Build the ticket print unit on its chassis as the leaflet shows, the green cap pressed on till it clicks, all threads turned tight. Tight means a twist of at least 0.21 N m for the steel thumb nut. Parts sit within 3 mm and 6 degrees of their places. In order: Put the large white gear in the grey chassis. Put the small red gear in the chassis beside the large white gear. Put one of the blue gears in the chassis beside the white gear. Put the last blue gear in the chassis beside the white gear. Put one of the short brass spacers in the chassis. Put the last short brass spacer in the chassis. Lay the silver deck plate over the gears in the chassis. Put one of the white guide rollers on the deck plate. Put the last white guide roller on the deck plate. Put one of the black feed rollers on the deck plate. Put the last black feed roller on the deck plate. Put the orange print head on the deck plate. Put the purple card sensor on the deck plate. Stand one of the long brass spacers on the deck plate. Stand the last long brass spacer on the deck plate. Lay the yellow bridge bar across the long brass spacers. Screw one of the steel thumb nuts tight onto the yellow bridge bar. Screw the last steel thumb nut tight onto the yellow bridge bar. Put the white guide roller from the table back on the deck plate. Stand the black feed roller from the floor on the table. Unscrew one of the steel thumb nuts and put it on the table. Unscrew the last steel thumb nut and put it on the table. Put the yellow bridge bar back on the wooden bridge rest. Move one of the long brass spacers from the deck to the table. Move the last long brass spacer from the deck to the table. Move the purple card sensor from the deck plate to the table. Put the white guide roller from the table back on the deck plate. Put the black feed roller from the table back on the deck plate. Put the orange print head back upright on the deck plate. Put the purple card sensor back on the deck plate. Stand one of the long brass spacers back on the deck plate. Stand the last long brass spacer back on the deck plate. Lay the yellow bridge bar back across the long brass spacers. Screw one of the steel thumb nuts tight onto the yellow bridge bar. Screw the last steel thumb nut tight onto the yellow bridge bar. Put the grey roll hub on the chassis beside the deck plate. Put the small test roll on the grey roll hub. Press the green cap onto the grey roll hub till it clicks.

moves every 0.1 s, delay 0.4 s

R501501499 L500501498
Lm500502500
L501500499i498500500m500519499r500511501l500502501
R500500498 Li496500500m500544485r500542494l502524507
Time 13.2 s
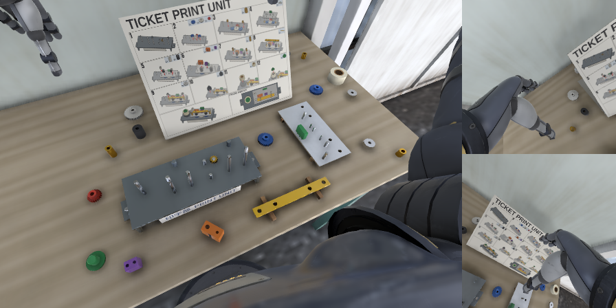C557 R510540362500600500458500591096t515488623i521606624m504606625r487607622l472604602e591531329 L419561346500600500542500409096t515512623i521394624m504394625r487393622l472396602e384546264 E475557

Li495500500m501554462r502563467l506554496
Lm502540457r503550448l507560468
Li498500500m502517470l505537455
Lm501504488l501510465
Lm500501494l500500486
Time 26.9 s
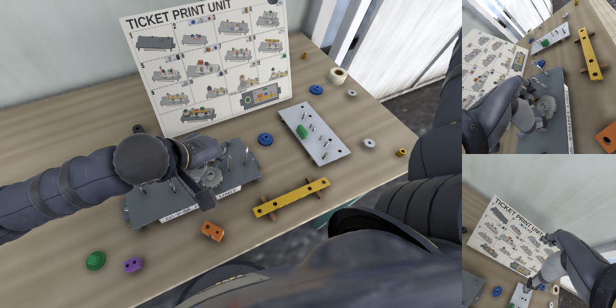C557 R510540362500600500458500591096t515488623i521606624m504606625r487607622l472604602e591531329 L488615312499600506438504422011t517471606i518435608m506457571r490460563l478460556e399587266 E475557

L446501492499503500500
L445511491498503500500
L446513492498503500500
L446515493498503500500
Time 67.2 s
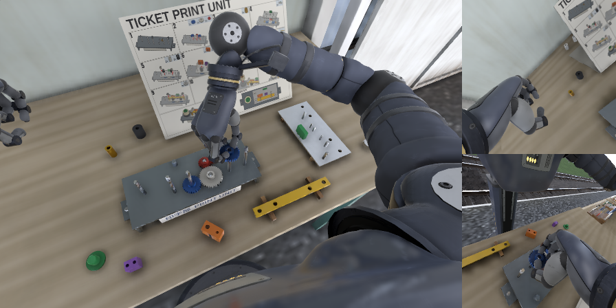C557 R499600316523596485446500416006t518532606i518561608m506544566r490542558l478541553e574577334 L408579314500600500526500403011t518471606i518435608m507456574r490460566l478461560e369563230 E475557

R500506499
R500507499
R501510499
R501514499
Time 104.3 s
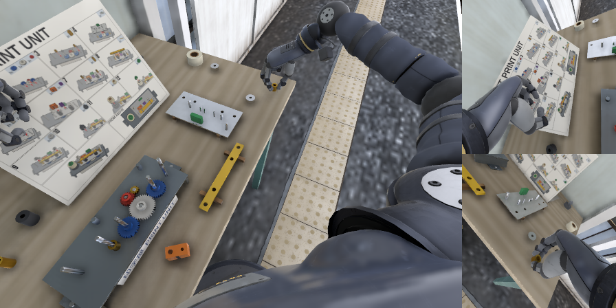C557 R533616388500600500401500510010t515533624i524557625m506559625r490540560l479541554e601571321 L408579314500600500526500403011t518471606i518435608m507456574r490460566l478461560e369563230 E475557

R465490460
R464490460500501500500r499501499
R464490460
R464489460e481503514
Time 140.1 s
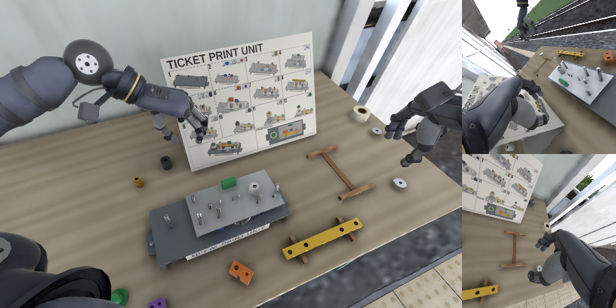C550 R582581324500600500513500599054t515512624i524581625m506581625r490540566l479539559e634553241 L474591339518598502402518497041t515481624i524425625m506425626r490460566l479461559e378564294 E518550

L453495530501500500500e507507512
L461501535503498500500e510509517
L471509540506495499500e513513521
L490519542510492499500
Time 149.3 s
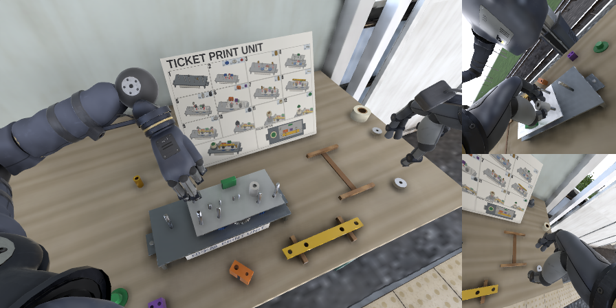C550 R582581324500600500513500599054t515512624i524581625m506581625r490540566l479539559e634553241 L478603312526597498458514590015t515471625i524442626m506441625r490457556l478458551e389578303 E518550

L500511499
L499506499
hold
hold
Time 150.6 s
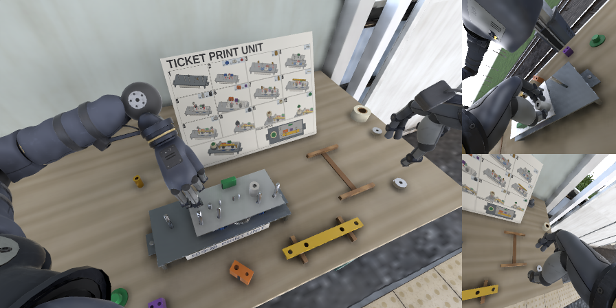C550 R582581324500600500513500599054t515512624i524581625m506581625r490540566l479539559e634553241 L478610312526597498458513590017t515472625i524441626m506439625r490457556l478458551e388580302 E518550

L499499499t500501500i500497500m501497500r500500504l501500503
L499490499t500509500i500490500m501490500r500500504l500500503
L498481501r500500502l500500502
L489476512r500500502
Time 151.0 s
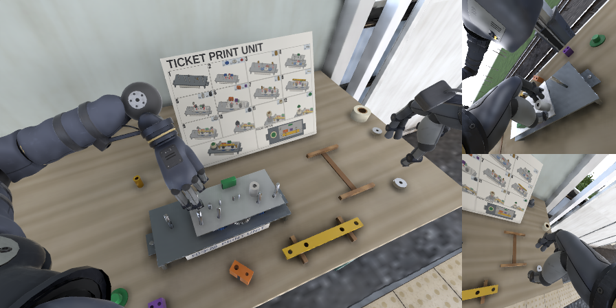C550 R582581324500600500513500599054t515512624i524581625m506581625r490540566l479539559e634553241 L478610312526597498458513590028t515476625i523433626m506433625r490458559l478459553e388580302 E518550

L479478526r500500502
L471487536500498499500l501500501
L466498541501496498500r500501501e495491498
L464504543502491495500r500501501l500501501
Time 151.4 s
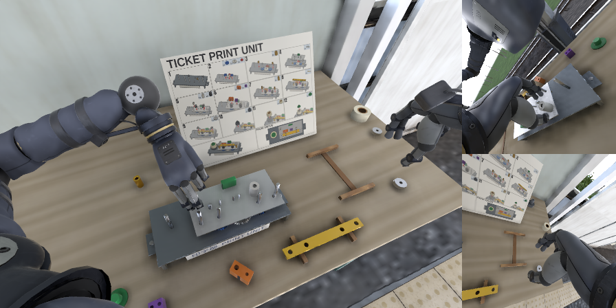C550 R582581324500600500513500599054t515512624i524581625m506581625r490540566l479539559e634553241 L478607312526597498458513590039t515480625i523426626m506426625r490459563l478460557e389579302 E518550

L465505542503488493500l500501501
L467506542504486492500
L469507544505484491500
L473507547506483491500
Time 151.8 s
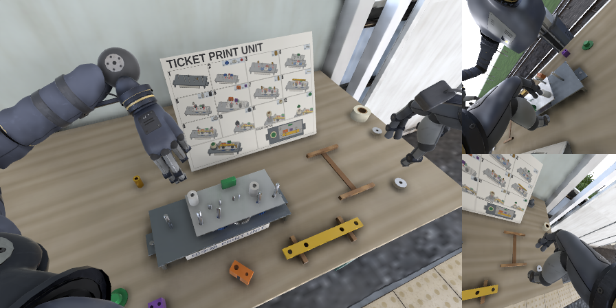C550 R582581324500600500513500599054t515512624i524581625m506581625r490540566l479539559e633553241 L468600324527596499456514589047t515484625i523422626m507422625r490459565l479460559e386574301 E518550

L478508548507484492500
L485509549507484492500
L490509551508484492500e515512515
L497509552508483492500
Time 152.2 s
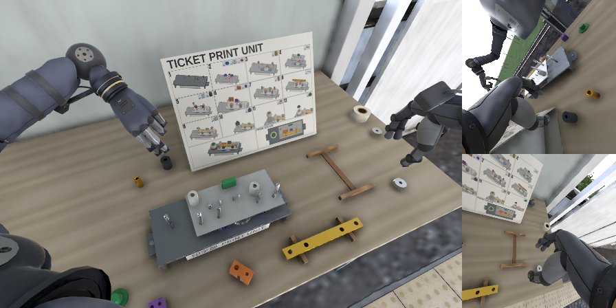C550 R582581324500600500513500599054t515512624i524581625m506581625r490540566l479539559e634553241 L454602344537593509442516580048t515484625i523422626m507422625r490460566l478461560e381571296 E518550

L503509552508483493500
L510510550509484493500
L517509549509484494500
L522509542508486495500
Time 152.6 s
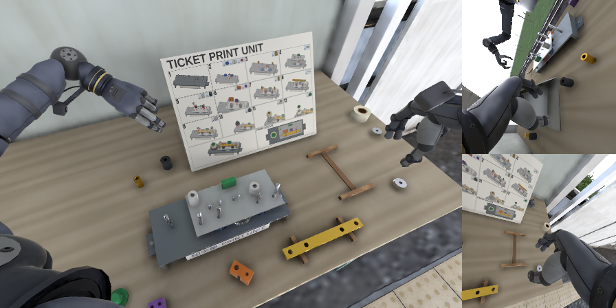C550 R582581324500600500513500599054t515512624i524581625m506581625r490540566l479539559e634553241 L446605366544586527427518566048t515485625i523422626m507422625r490460566l479461560e383574298 E518550

L526508535507489496500
L529507527505493498500
L532506521503495499500e529505521
L535505516502497499500e529503520
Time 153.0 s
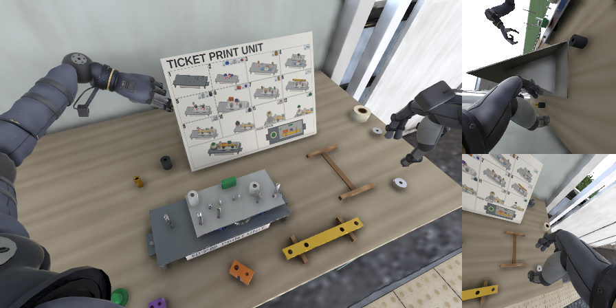C550 R582581324500600500513500599054t515512624i524581625m506581625r490540566l479539559e634553241 L447608389544577547415520549048t515485625i523422626m507422625r490460566l479461560e391580305 E518550

L535506512e531503519
L535506510
L535506509
L535506509
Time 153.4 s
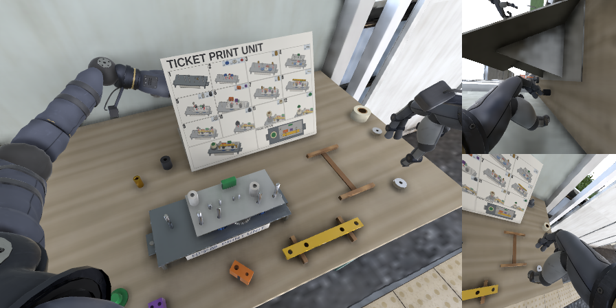C550 R582581324500600500513500599054t515512624i524581625m506581625r490540566l479539559e634553241 L459612406540570559409521537048t515485625i523422626m507422625r490460566l479461560e401584311 E518550

L534506509
L534506509
L533506508
L528505507
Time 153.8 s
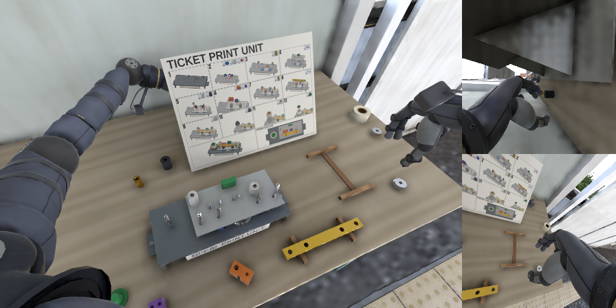C550 R582581324500600500513500599054t515512624i524581625m506581625r490540566l479539559e634553241 L474615412540570560409521536048t515485625i523422626m507422625r490460566l479461560e412586317 E518550

L521503504
L511502501
hold
hold
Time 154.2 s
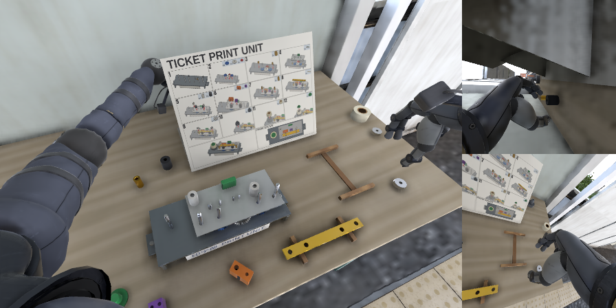C550 R582581324500600500513500599054t515512624i524581625m506581625r490540566l479539559e634553241 L488617416540570560409521536048t515485625i523422626m507422625r490460566l479461560e424586323 E518550

hold
hold
hold
L500499497
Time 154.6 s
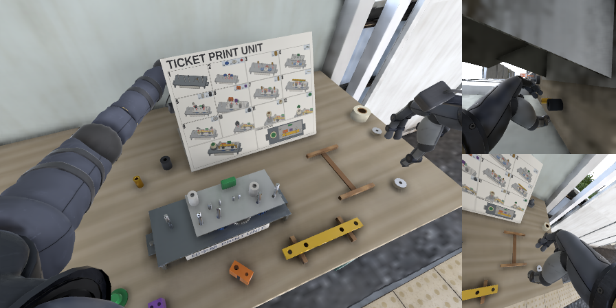C550 R582581324500600500513500599054t515512624i524581625m506581625r490540566l479539559e633553241 L494618419540570560409521536048t515485625i523422626m507422625r490460566l479461560e430585325 E518550

hold
L499499497
hold
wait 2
L500508497t500494500i500506500m500505500
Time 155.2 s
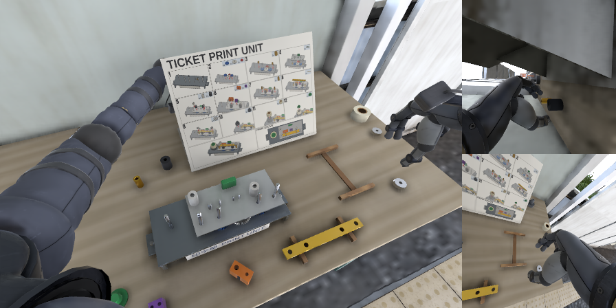C550 R582581324500600500513500599054t515512624i524581625m506581625r490540566l479539559e634553241 L494618418540570560409521536048t515485625i523422626m507422625r490460566l479461560e430585325 E518550

L500517497
L500520497i500506500m500505500
L499517497t500495500i500506500m500505500
L500510496t500495500i500506500m500505500
Lt500495500i500506500m500505500
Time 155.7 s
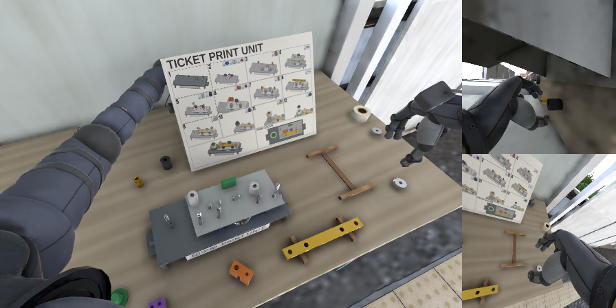C550 R582581324500600500513500599054t515512624i524581625m506581625r490540566l479539559e634553241 L494619418540570560409521536045t515483625i523423626m507423625r490460566l479461560e430585325 E518550

Lt500494500i500506500m500505500
Lt500494500i500506500m500505500
L499500498t500499500m499500500
Lt501492498i500504499m499503499r500500499l500500499
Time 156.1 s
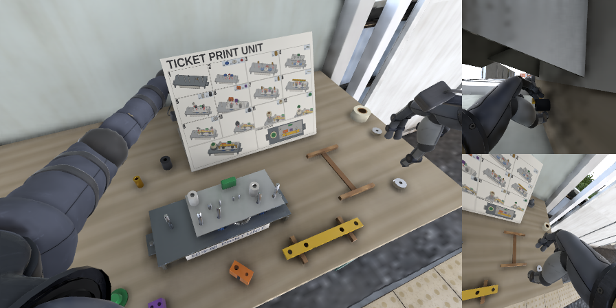C550 R582581324500600500513500599054t515512624i524581625m506581625r490540566l479539559e634553241 L494626418540570560409521536032t515477625i523431626m507430625r490460566l479461560e433588324 E518550

L499500497t501485495i499506497m500506497r500500497l501500497
Lt502480494i499508497m500509497
Lm500509497r500500497l501499497
Li498510497r500500497l501499497
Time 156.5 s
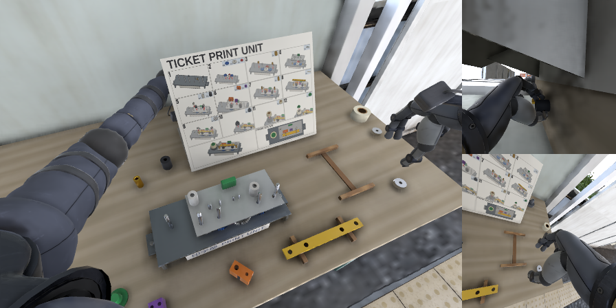C550 R582581324500600500513500599054t515512624i524581625m506581625r490540566l479539559e634553241 L494626418540570560409521536024t515474625i524437626m506433626r490460566l479461560e433588324 E518550

L499499497r500500497
L499494497r500500497l500500498
L496488496
L489486493i499509497r500499497l500500498e490494501
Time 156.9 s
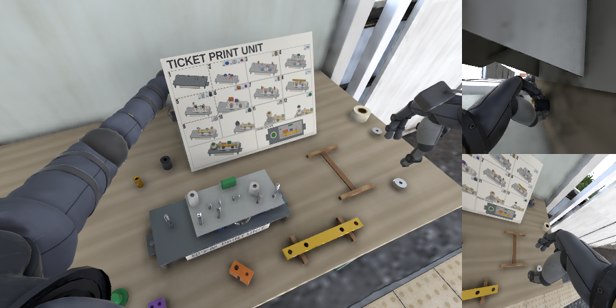C550 R582581324500600500513500599054t515512624i524581625m506581625r490540566l479539559e634553241 L494626418540570560409521536022t515472624i524437625m506434625r490460563l479461557e433588324 E518550

L480488490
L472490488
L469490486r500499498l500499499
L468490484
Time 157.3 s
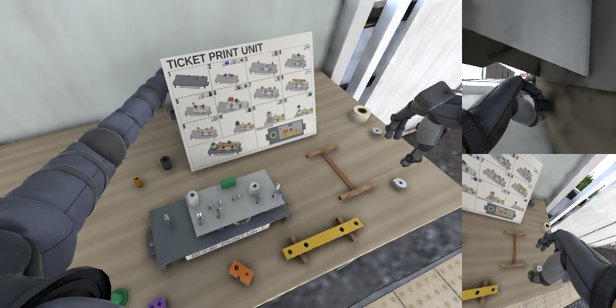C550 R582581324500600500513500599054t515512624i524581625m506581625r490540566l479539559e633553241 L493624418540570560409521536022t515472624i523437625m506434625r490460560l479460554e431587324 E518550

L468489484
L465487482501499500500r499498499l500499499
L463485480500498500500
L460482478500497500500
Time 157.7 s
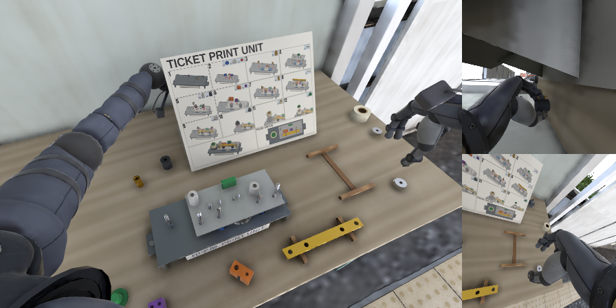C550 R582581324500600500513500599054t515512624i524581625m506581625r490540566l479539559e634553241 L483619414539570560409520536022t515472624i524437625m506434625r490459557l479460552e419587320 E518550

L459480477500497500500e467488481
L461479477500497500500
L465481479500497500500
L474486484
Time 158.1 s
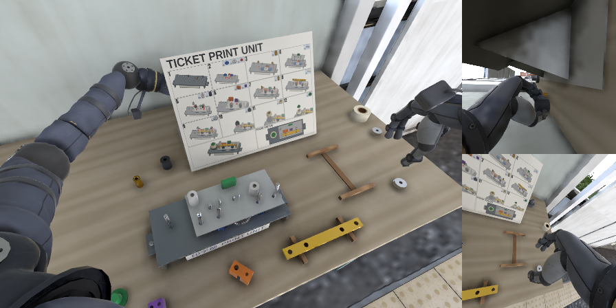C550 R582581324500600500513500599054t515512624i524581625m506581625r490540566l479539559e633553241 L470614408539569561409520535022t515472624i524437625m506434625r490458556l478459551e404587312 E518550

L483491489
L492496494
hold
L499500499
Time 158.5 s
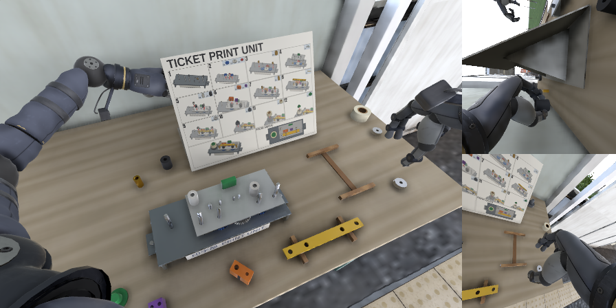C550 R582581324500600500513500599054t515512624i524581625m506581625r490540566l479539559e634553241 L452605398535569563407520530022t515472624i524437625m506434625r490457556l478458551e389581302 E518550

hold
hold
B493500503
B480500507
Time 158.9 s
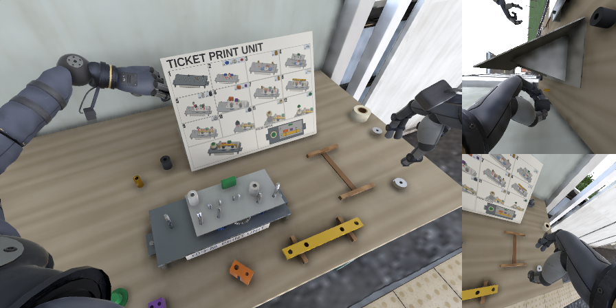C550 R582581324500600500513500599054t515512624i524581625m506581625r490540566l479539559e634553241 L447602395535569563407520530022t515472624i524437625m506434625r490457556l478458551e385578298 E518550

B465500513
B454499518
B445499522
R498499497 L498499496 B440499523
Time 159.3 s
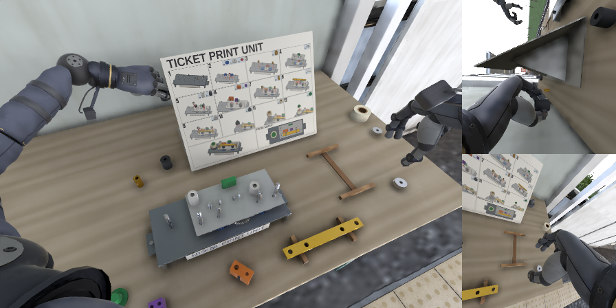C550 R582581324500600500513500599054t515512624i524581625m506581625r490540566l479539559e633553241 L447602395535570563407520530022t515472624i524437625m506434625r490457556l478458551e385578298 E518550

B438499523
B439499522
B444499520
B453499518
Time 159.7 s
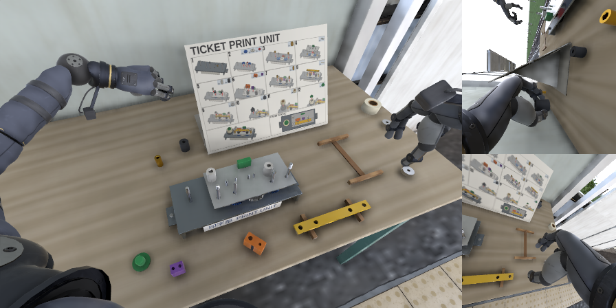C550 R582581324500600500513500599054t515512624i524581625m506581625r490540566l479539559e634553241 L447602395535569563407520530022t515472624i524437625m506434625r490457556l478458551e386578299 E518550

R511503495 L509496495 B465499514
R503502500500500500500 B479500507
L498506505
hold
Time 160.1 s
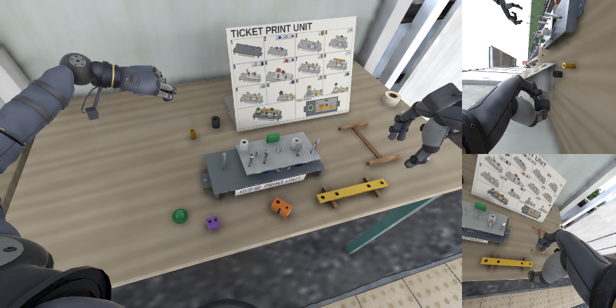C551 R586580323501600500513500599054t515512624i524581625m506581625r490540566l479539559e641554237 L452603394536569562407521530022t515472624i524437625m506434625r490457556l478458551e392578297 E518550

hold
hold
hold
hold
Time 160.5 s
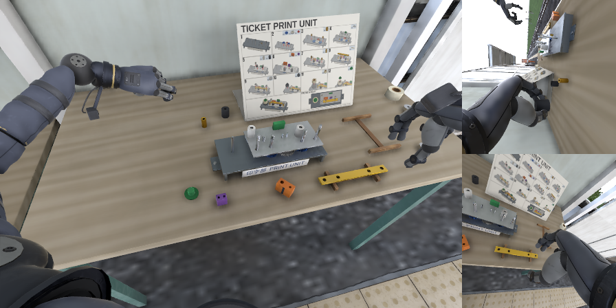C550 R584581325500600501513499599054t515512624i524581625m506581625r490540566l479539559e636554244 L450601397535569564407520530022t515472624i524437625m506434625r490457556l478458551e388580303 E518550

hold
hold
hold
hold
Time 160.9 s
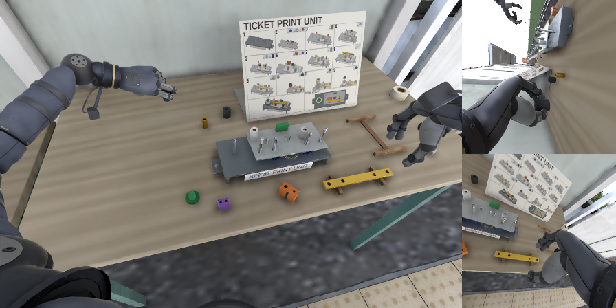C551 R585581324501600499513501599054t515512624i524581625m506581625r490540566l479539559e639554237 L450605395536570562407521530022t515472624i524437625m506434625r490457556l478458551e391579296 E518550

R498500500 L502492497
L512481492
L529478486
L543484482500499501500
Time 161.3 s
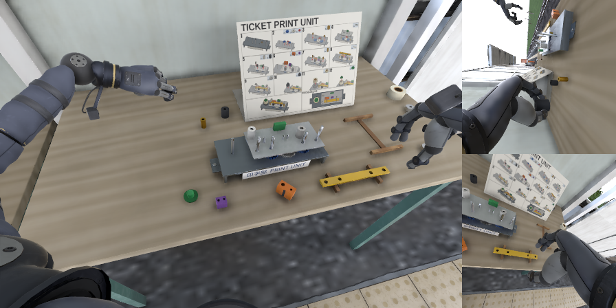C550 R585581323500600500513500599054t515512624i524581625m506581625r490540566l479539559e637554238 L451602395535569563407520530022t515472624i524437625m506434625r490457556l478458551e388579299 E518550

L549491481500498501500
L550497481500497500500e509503509
L553499480500497500500
L554498478500497500500
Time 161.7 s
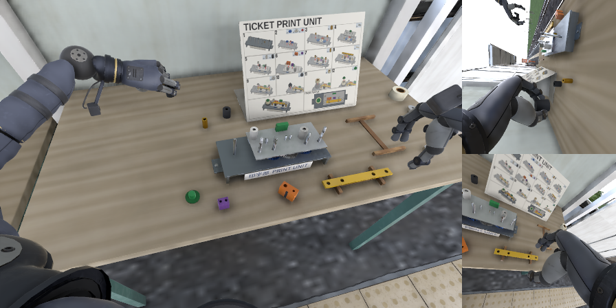C550 R586581322501600500513500599054t515512624i524581625m506581625r490540566l479539559e639554236 L455598393535569563407520530022t515472624i524437625m506434625r490457556l478458551e390577298 E518550

L555498477499497501500
L554499478499497501500
L554500479499497500500
L553501479499497500500
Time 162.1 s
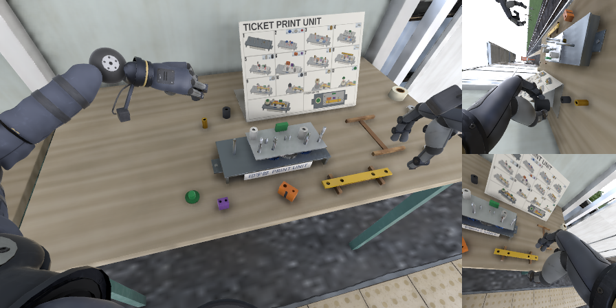C550 R586581322501600500513500599054t515512624i524581625m506581625r490540566l479539559e639554236 L478595384532570564406519527022t515472624i524437625m506434625r490457556l478458551e392577301 E518550

L554500479500497501500
L554499478500497501500t503482494m500509496
L554499478500497500500
L553501478499497500500
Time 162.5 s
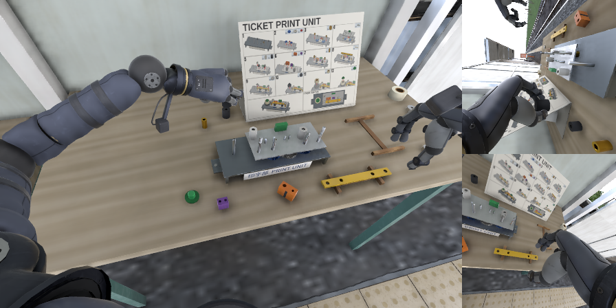C550 R586581322500600500513500599054t515512624i524581625m506581625r490540566l479539559e639554237 L500594376529571564404519522022t515472624i524437625m506434625r490457556l478458551e401581309 E518550

L553501479500498501500
L552501479500498501500
L547504481
L539507484
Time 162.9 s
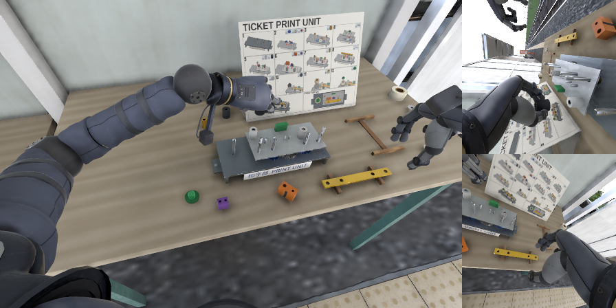C550 R586581322500600500513500599054t515512624i524581625m506581625r490540566l479539559e639554237 L523594368526571565403519518022t516472624i524437625m507435625r490457556l478458551e419588317 E518550

R501501498 L527511488
L515512492t500482495m499507497
L506509496
hold
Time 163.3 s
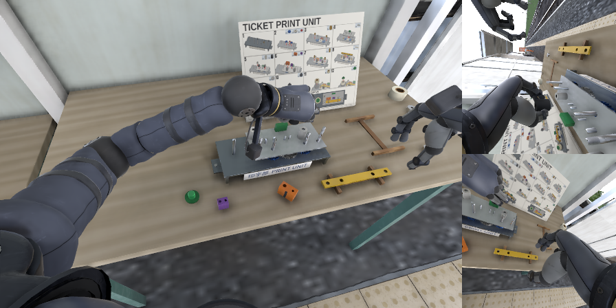C550 R586581322500600500513500599054t515512624i524581625m506581625r490540566l479539559e639554237 L542594361523572565403518514022t517473624i524437625m507435625r490457556l478458551e440592321 E518550

hold
hold
hold
hold
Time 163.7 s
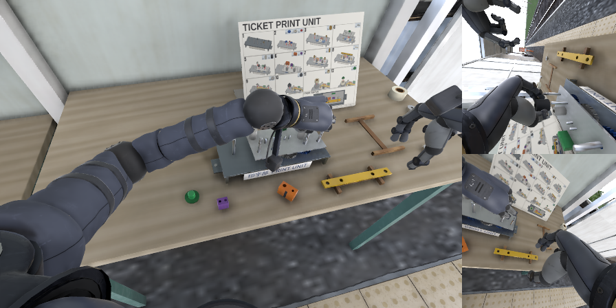C550 R586581322500600500513500599054t515512624i524581625m506581625r490540566l479539559e639554237 L552599357523572565403518514022t516472624i524437625m506435624r490457556l478458551e447595320 E518550

L502501498
hold
L502501498
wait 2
L503501499498499502500
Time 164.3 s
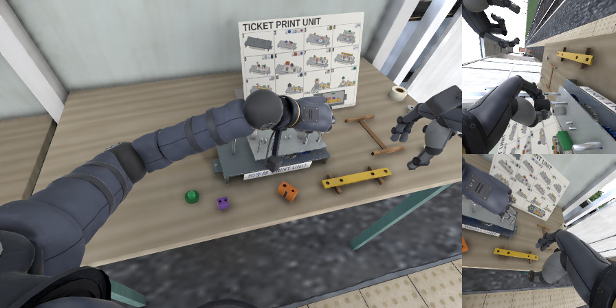C550 R586581322500600500513500599054t515512624i524581625m506581625r490540566l479539559e639554237 L552599357523572565403518515022t516473624i524437625m506435624r490457556l478458551e447595320 E518550

L505502499497499504500
L505504498497500504500
L503505498
L502506498
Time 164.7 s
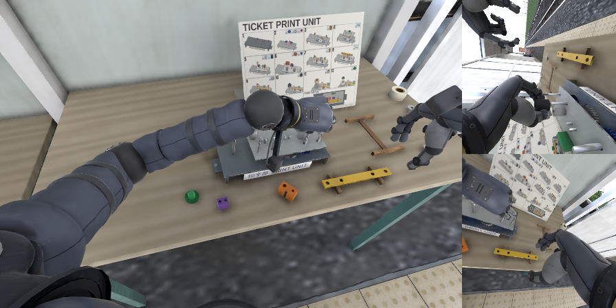C550 R586581322500600500513500599054t515512624i524581625m506581625r490540566l479539559e639554237 L552599357523572565403518514022t516473624i524437625m506435624r490457556l478458551e447595320 E518550

L501507498500499501500
L501511498
L501516498500500500500
L501520499
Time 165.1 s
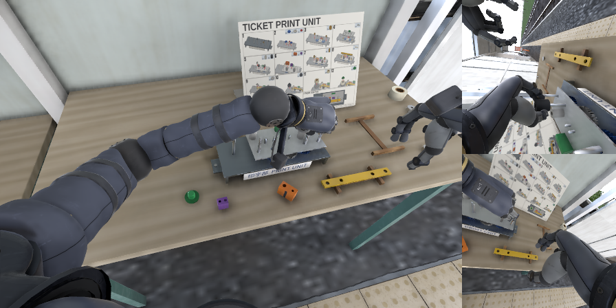C550 R586581322500600500513500599054t515512624i524581625m506581625r490540566l479539559e639554237 L553600357520575563402514513022t516473624i524437625m506435624r490457556l478458551e449594321 E518550

L500522499
L501518498t500481495i498509497m500507498
L501513498
hold
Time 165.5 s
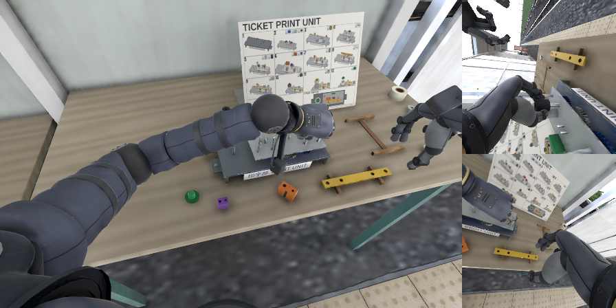C550 R586581322500600500513500599054t515512624i524581625m506581625r490540566l479539559e639554237 L553606357519576563402514513022t516473624i524437625m506435624r490457556l478458551e449596320 E518550

hold
hold
Lt501486496i499507498m500506498
Lt500495499i500502499m500502499
